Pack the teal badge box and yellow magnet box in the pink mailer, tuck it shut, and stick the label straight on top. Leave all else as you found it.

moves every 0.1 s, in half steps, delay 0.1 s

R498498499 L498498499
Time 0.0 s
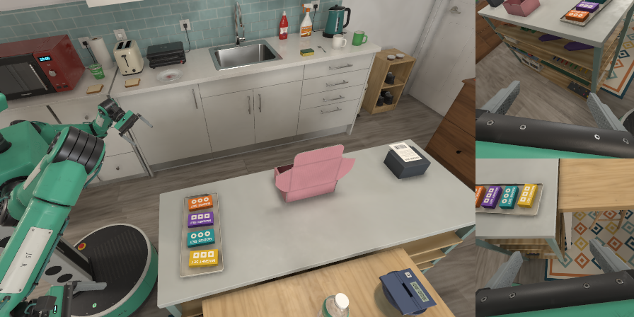C544 R401674295562574528539502408110e397590356 L371679485573556461435539435110e269707543

B501501499
B505505495
B510509489
B515514483
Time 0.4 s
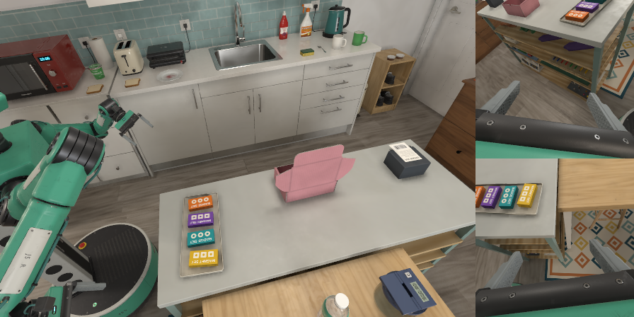C544 R401674294562574527538503408110e397590357 L373678485573557461434540436110e270707544

B519518478
B524522473
B529526468
R498498501 B533530463
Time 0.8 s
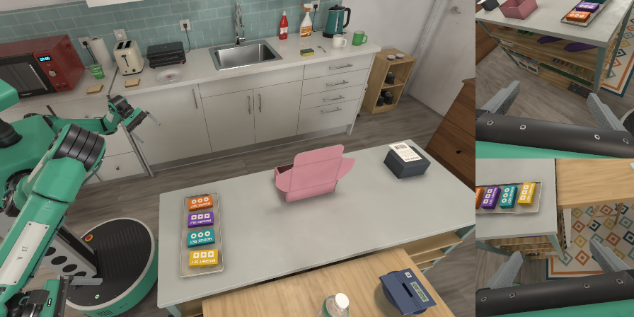C544 R396674298564574523531502405110e396590359 L381678490570556456430539440110e282707555

B537534459
B541536456
B545539451
B547542448
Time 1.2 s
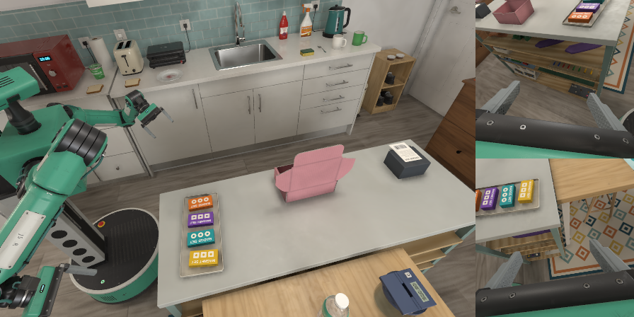C544 R387674304566574515519502402110e396590365 L397678496563556447423539450110e305707572

B550544446
B552545444
B554547441
B555548440
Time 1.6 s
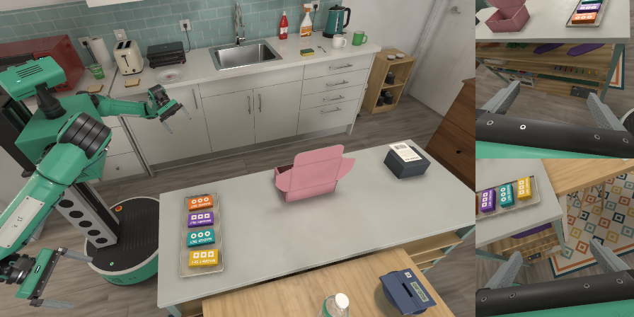C544 R377674313568574504503502400110e396590372 L418679502554556437416539463110e340707591

B556548439
B556548439
B556548439
B555548441
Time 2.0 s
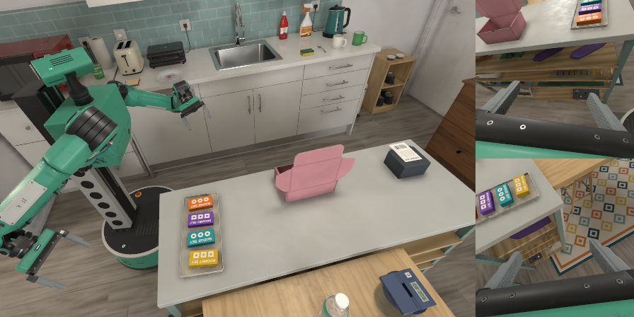C544 R368674325567574491485502401110e397590379 L443679503541556429410539479110e382707605

L498498501 B553547442
B552545443
B549543446
B547541449
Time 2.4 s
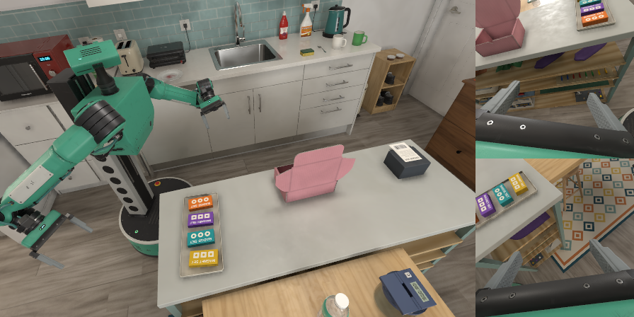C544 R362674338565574480468502405110e399590386 L466679501529556423408539495110e424707612

B544538452
B540536456
B536533460
B533529464
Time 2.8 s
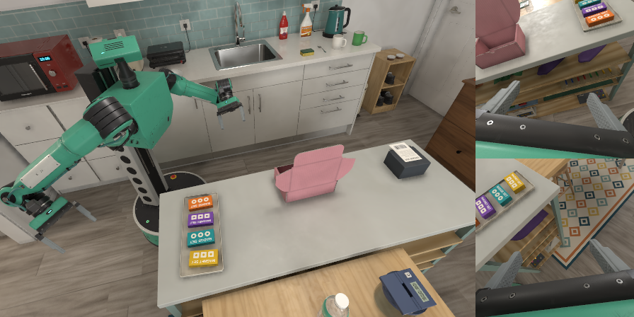C544 R359674349561574471455502411110e402590392 L485679495517557419408539508110e459707611

B528525468
B523522473
B519518479
B514513485
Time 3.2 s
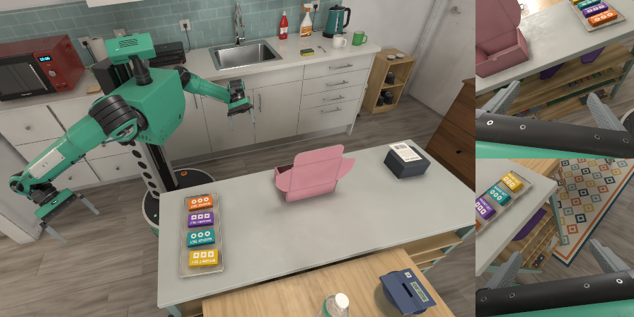C544 R357674356558574466447502415110e405590395 L496679491510556418409539516110e483707608

B509508490
B505504495
B502504496
B502508492
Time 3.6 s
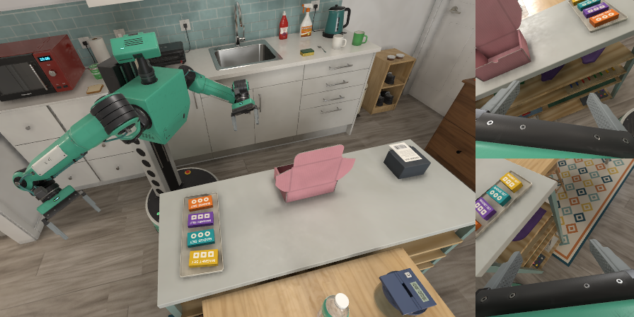C544 R357674359557574464445502417110e406590396 L499679489508556418410539518110e491707606

B505515486
B509522480
B511528474
B513534467
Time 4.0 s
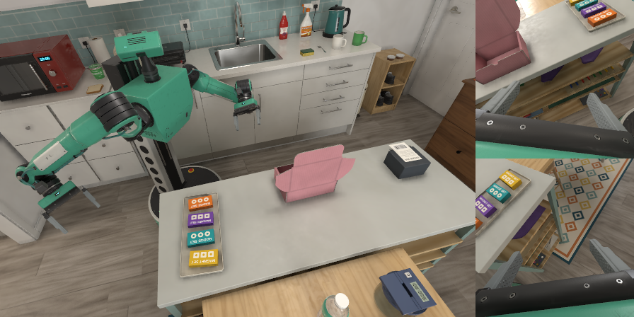C544 R354674365556574461441502419110e405590400 L502678489504557418411539523110e498707606

B516540462
B519545457
B521550452
L501500502 B522554447
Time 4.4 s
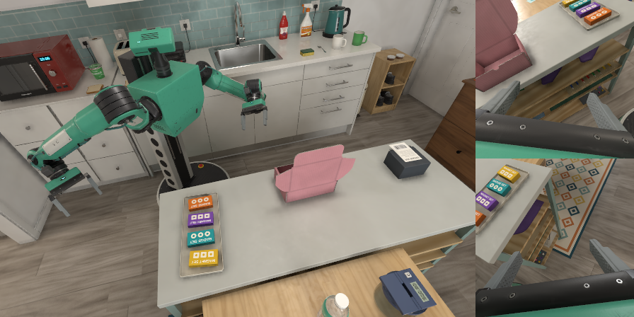C544 R348674382551574455432502427110e403590410 L510678487494557418414539533110e518707605

B524558444
B526561441
B527564438
B528565436
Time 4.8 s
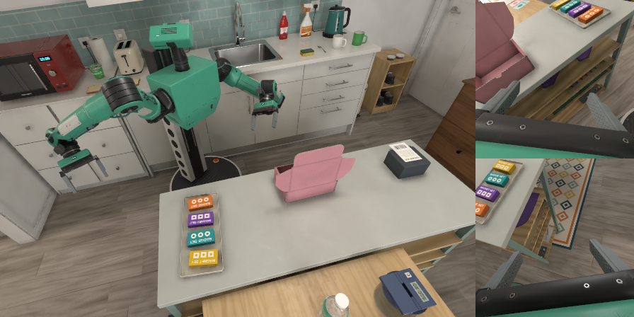C544 R343674407542574447420502440110e402590425 L520679483480556420421539547110e548707598

B529567435
B529567435
B529567435
B529566436
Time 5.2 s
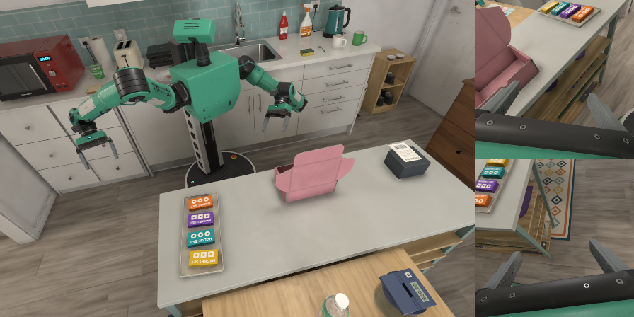C544 R343674437531574440410502456110e404590442 L532679477465556425432539561110e580707584

B528565437
B526563439
B525560442
B524556445
